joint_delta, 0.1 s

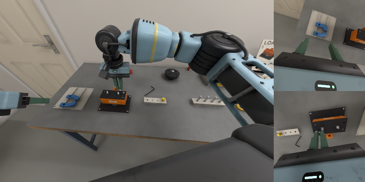R joints 126 12 -90 82 -81 93 -97, 520 -12 135, -1 0 -100, 22 98 -1, 9. L joints 148 75 -114 129 -104 63 43, 497 313 158, 57 -15 -81, -26 -97 -1, 66. Torso joints 401. Base. Head -14 47. Camera 193 -19 445, 66 -16 -73, -24 -97 0

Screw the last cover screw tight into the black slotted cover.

R498411511398489507300491 L501501501500501500499500 B500500500 E500500
